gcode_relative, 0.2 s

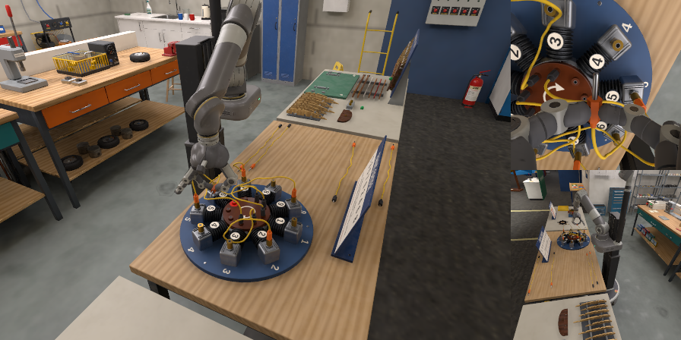R 214 -576 1055, 0 1 -100, -100 -9 0, 7, tips 0 -18 158, 30 109 170, 0 13 160, -30 99 175. Base. Camera 571 -1275 1644, -25 79 -56, 96 29 0

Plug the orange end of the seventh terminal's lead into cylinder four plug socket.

G91 G1 X-21.8 Y-32.9 Z-25.0 A-0.2 B-0.4 C-14.0 S0.0
